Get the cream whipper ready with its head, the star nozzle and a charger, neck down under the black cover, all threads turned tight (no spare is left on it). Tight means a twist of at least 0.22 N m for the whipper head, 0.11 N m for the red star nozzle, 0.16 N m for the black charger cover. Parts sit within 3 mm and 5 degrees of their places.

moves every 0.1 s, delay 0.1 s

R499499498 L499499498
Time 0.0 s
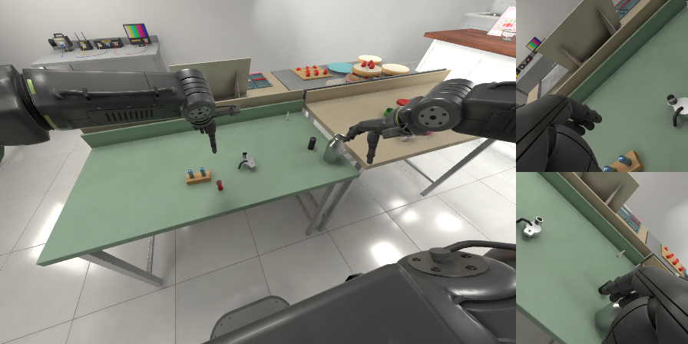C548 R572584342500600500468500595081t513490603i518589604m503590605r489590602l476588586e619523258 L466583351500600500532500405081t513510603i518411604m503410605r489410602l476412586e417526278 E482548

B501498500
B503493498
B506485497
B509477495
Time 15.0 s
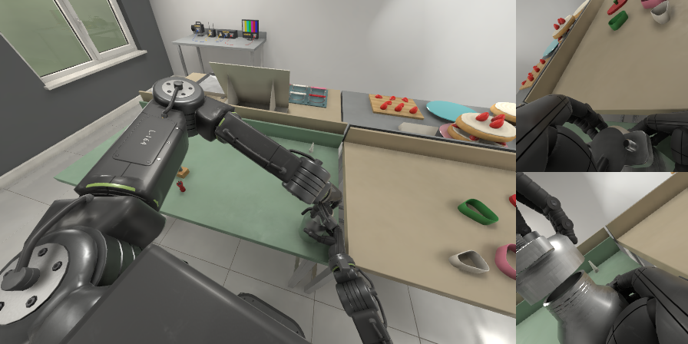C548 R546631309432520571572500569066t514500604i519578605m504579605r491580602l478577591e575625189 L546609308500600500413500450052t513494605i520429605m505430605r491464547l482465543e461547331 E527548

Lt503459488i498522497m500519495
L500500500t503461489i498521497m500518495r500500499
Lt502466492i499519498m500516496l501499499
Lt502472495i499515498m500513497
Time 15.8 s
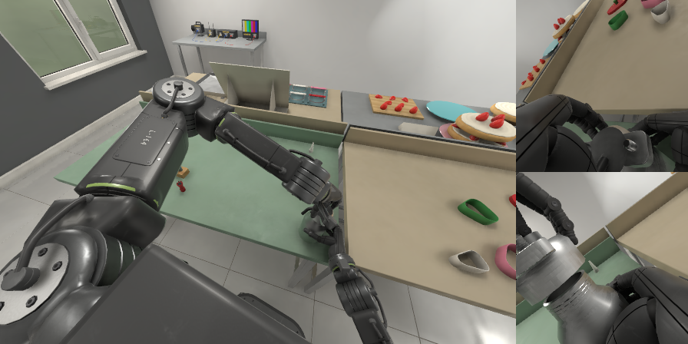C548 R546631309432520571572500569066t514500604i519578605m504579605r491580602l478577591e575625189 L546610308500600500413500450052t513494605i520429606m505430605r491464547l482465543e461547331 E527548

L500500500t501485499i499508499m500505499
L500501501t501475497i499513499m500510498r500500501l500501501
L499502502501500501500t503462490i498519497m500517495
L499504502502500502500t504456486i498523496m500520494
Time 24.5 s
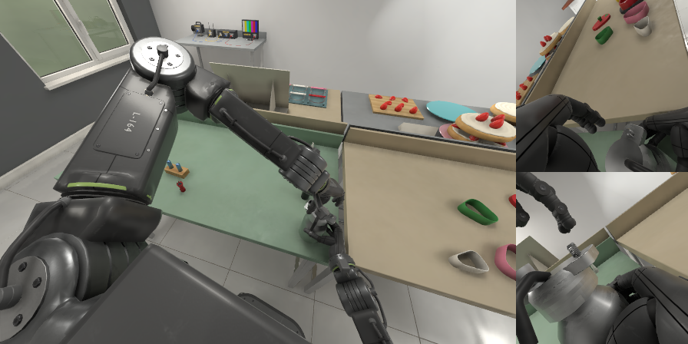C548 R546632309432520571572499569066t514500604i518578605m504579605r490580602l478577591e575625189 L546608308500600500408500460073t512503605i519418606m505418605r492467555l482467550e461533329 E527548

L500519499e505531506
L500510499e493540508
Le488548507
Le485552506
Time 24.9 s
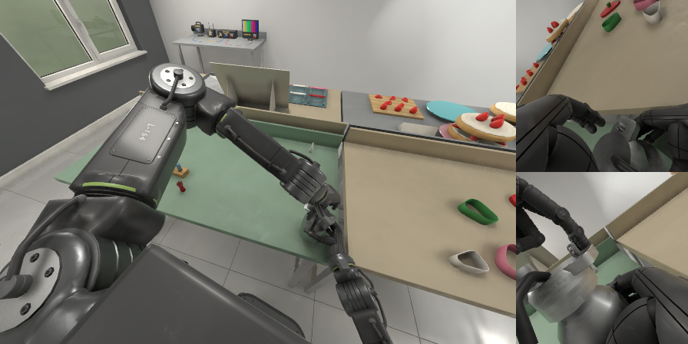C548 R546631309432520571572499569066t514500604i519578605m504579605r490580602l478577591e575625189 L546612308500600499411500455073t512503605i519418606m505418605r492467555l482467550e460546331 E527548

Le488552502
L499503500t501497500i501503500m501504500e490549499
L499509500t501491500i501508500m501510500e493537498
L499513500t500489500i500511500m500512500
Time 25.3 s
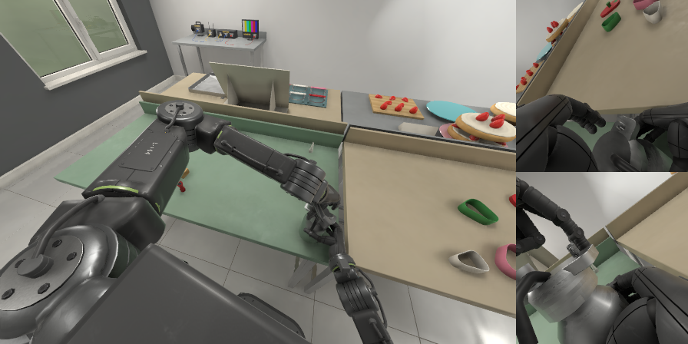C548 R546632309432520571572499569066t514500604i519578605m504579605r490580602l478577591e575625189 L546614308500600499411500455066t513500605i520422606m506422605r492467555l482467550e457562331 E527548

L500511499t500492500i500506500m500503500
L500506499t500487500i499506500m500506500r500499499l500500499
Lt502470495i499513499m500514497r500499498l500500498
L500502499500502500500t504455486i498523497m499523494r500500498
L500502499500508500500t504454485r500500498l501500498
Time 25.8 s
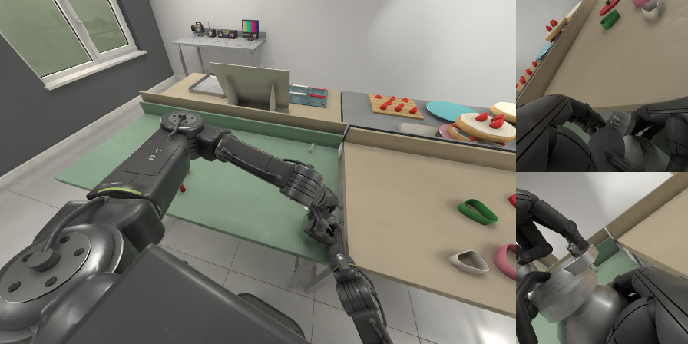C548 R546632309432520571572499569066t514500604i519578605m504579605r490580602l478577591e575625189 L546616309500600500411500455051t513492605i520428605m505429605r492466553l482467549e457565331 E527548

L500502499500519500500t504453482i498526495m500525493r500500498l501500498
L499503499500537501500t504456484i498525495m500524493r500500498
L499503499500553501500t503463489i499520497m501520495r500500498l500500498
L499503499499562500500t502472494i499515498m500516497r500500498l500500498
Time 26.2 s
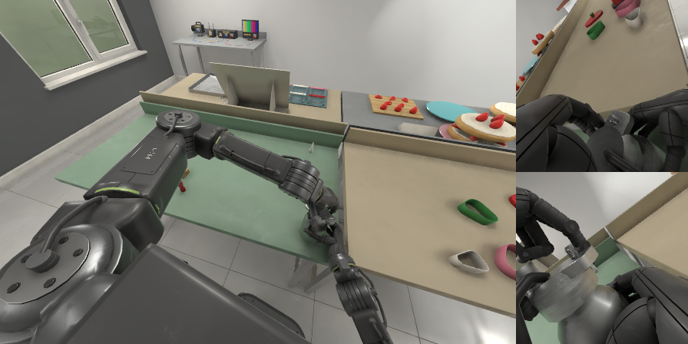C548 R546632309432520571572499569066t514500604i519578605m504579605r490580603l478577591e575625189 L546616308499600500402499481050t513491605i520428605m504429605r492466551l483467547e453561332 E527548

L500502500499564499500t501481497i499511499m501512498r500500498
L500502500499565499500t501489499i499507500m501508500r500500498l500500498
L500501499499564499500t498492499i500506500m502506500
L500501498498555499500t494494499i501505500m502505500r499499499l500499499
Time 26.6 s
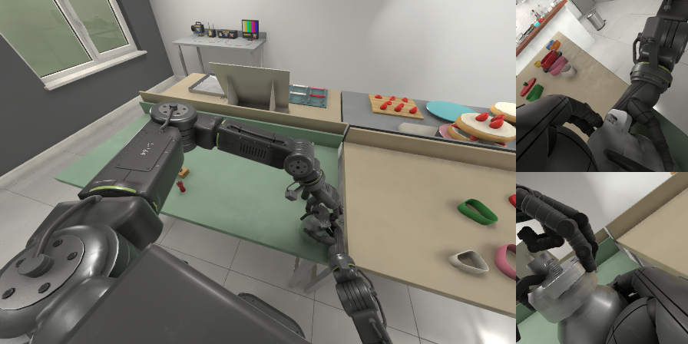C548 R546632309432520571572499569066t514500604i519578605m504579605r490580603l478577591e574625189 L546616309499600501415499553052t518492605i519427605m504428605r492466548l482467544e457562332 E527548

L500500499498542499500t491492499i501507500m502506499
L499500498499525500500t493483498i501512499m501510498l500499500
L498499498t495471495i501517499m501515497r500499501
Lt497464491i501521498m501517496r500499500
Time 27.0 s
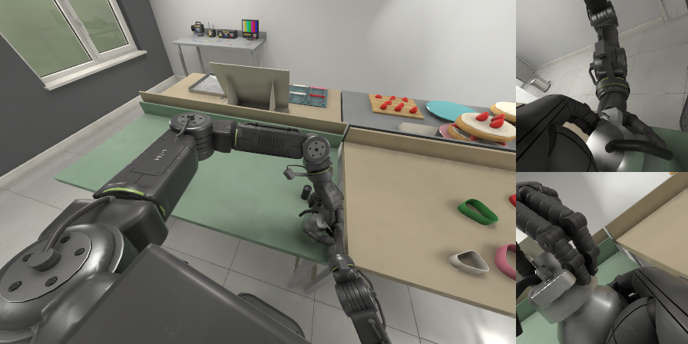C548 R545632308433520571573499569066t514500604i519578605m504579605r490580603l478577591e573625188 L546617309500600500447500585052t515493604i517427605m504430605r491465548l482466544e463565331 E527548

Lt496465491i502520498l500499499
Lt495467492i502519498m501515496r500499499
L498499498500504500500t495462490i501521498m501518496
L497499498500508500500t495462489i501521497
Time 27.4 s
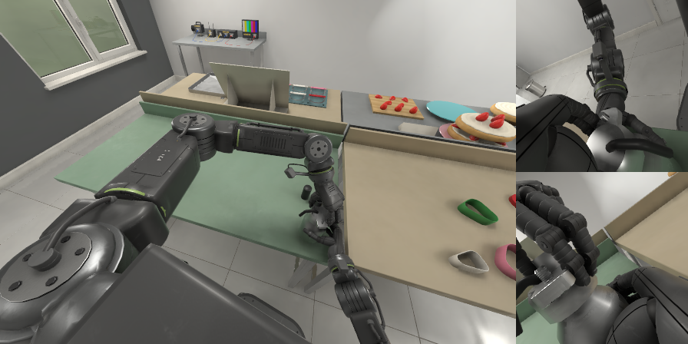C548 R546632308433520572573499568066t514500604i519578605m504579605r490579603l478577591e573626188 L546617309500600500448500585051t515492604i518428605m504430605r492464547l482465543e463565331 E527548

L497499498500512500500t494464491i502520498m501517496e509499499
L497500499500516500500t493467492i502518498m501515496
L498500498500516500500t491469493i503517499m502514497
L498500498500512500500t489471494i503516499m502513497
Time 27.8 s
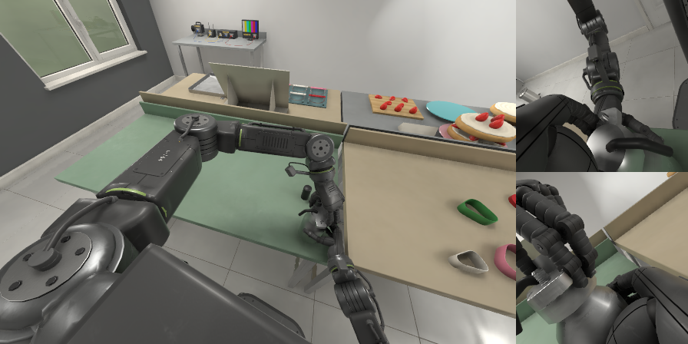C548 R546632308434520572574499568066t514500604i519578605m504578605r490579603l478576591e572626188 L546617309500600500457500590051t517492605i517428605m504430605r492464547l482465543e466566330 E527548

L498500498500508500500t487472494i504515499m502512497
Lt485473494
Lt485469492i504518498m501515497
Lt485465490i504521497m501517496
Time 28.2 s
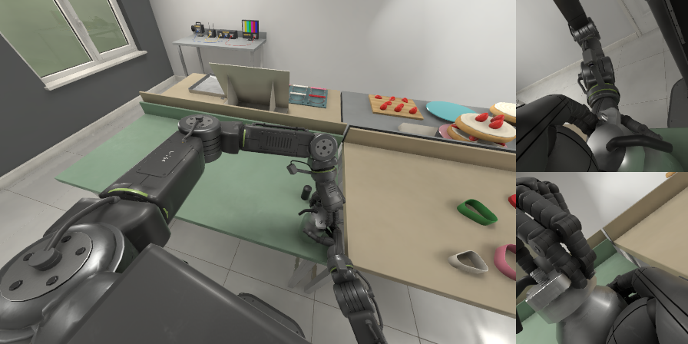C548 R546632308434520573574499567066t514500604i518578605m504578605r490579603l478576591e571626188 L546617309500600500461500592051t518493604i516428605m504430605r492464547l482465543e467566330 E527548

Lt492472495i502517499m501513498
L498499499500502500500t496492500i501504501m501503500
L498499499500498501500t500501500i500499500m500499500
L498500499500493501500t500501500i501498500m500498500
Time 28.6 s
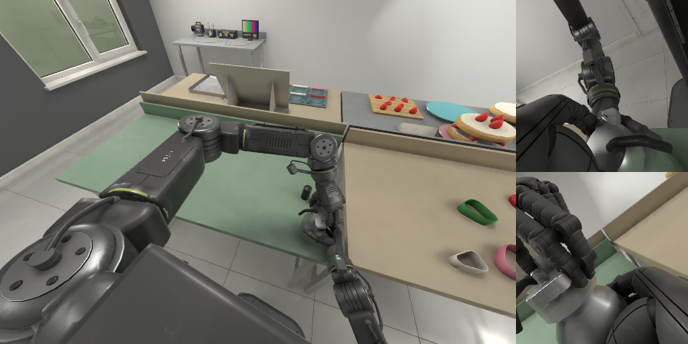C548 R546632309434520572574499567066t514500604i518578605m504578605r490579603l478576591e571626188 L546617309500600500460500592053t519494605i515427605m504429606r492464547l482465543e466566330 E527548

L498499499500488500500t500501500i501498500m500498500
L498498498500484500500t500502500i501497500m500498500e486493503
R500503500m500486499r501494500 L498495499500483500500t499507500i502493500m501494500r500500501l500500501
L499486499500485500500t497507500i502490500m501492500r500502503l500502502
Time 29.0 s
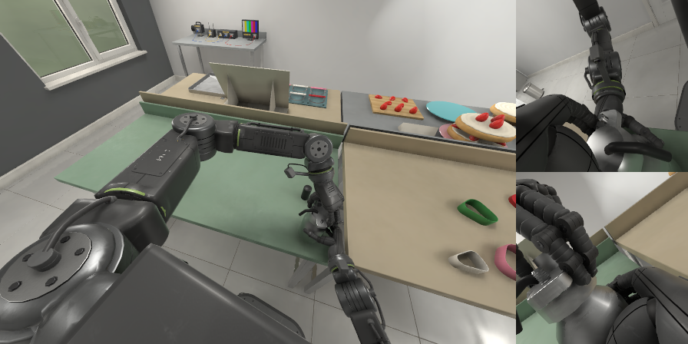C548 R546631309433520571573499569066t514500604i519578605m504579605r490579603l478576591e574625188 L546616308500600500445500583060t518497605i516423605m504426606r492464547l481465543e462563331 E527548

L499476500500489500500t495495500i504504501m501504500r500502508l501502507
L494467502500492500500t495488500i503512500m501512500r500502507l501502506
L484465505500491500500i502511500m501511500
L469471511500487500500t499490500i501508500
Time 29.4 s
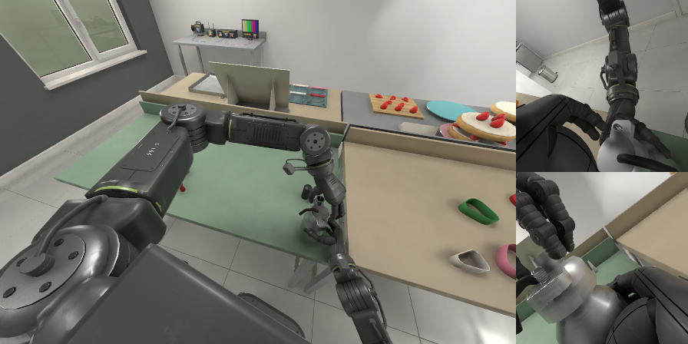C548 R546631309432520571572500569066t514500604i519578605m505579605r491579603l478576591e574625189 L544606309500600500435500576047t513491605i520429605m505432606r492466555l482467550e457558332 E527548

L453482517499481500500t500497500i500504500m500504500e441486496
L439492522499476500500t500497500i500504500e425490489
L431497525499473500500t500501500m500501500e417493480
L429500525500472500500t501489498i500506499m500506498r500500499l500500499e418497472
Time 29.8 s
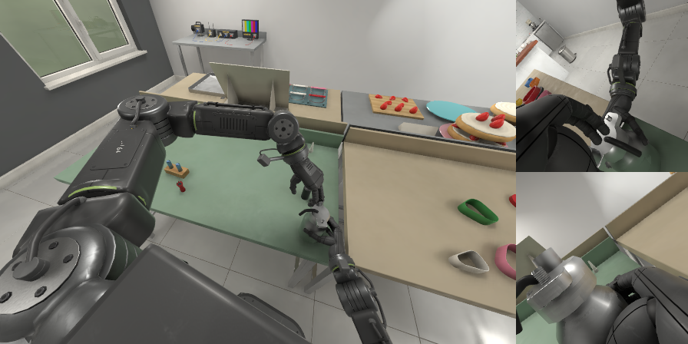C548 R546632309432520571572500569066t514500604i519578605m505579605r491579603l478576591e574625189 L525602316500600500418500557039t513486605i520433606m505436606r492466555l482467550e434555328 E527548

L430501525500472500500t500499500i500503500m500501500r500500501l500500501e422500465
L430505525500471501500t500492499i500505500m500504499r500500499l500500499e427501457
L429510525500470501500t499504500i500499500m500498500r500500501l500500501e432502451
L428515526500470501500t500503500i500499500m500498500
